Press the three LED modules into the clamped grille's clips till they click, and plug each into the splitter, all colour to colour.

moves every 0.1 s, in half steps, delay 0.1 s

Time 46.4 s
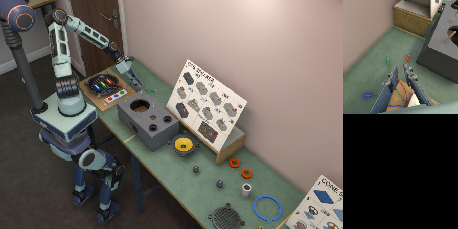C547 R455865655556579475483482403021e355750650

R523512477509536489500
R526516474510536491500
R527518470510536491500
R527518471508534491500
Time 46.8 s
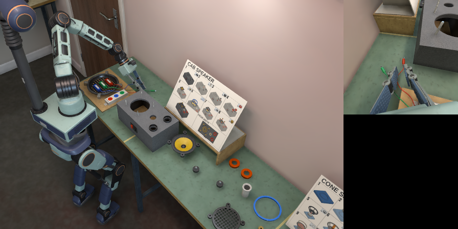C547 R460867651553578466456491411021e357758655

R525518472508532491500
R523516477507522494500
R518512482503512497500
R513508488
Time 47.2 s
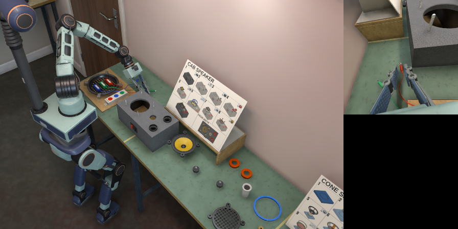C547 R465871645549577459437499423021e362764660

R510506491
R505504495
hold
hold
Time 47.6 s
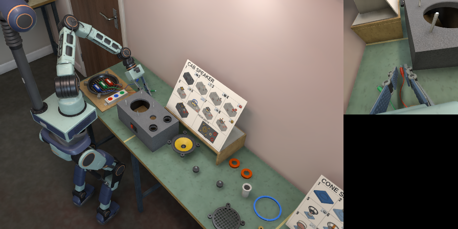C547 R467873643548577458435499424021e365766660

hold
R500512500
R502526501501498498500
R502530501
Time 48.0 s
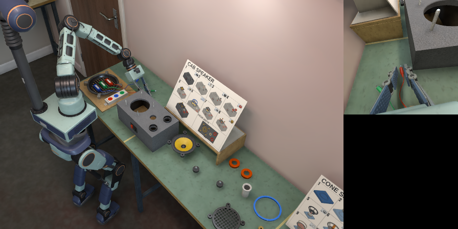C547 R468876643549577458435500424021e365768661

R500526500
R500518500
R500512500
hold
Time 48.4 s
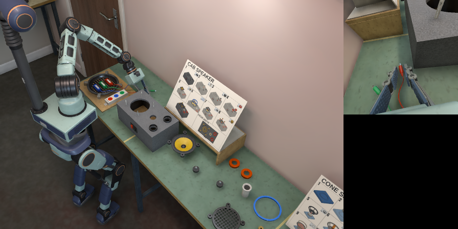C547 R468879643550576459436500423021e366770662

hold
R500500500500500500479
hold
hold
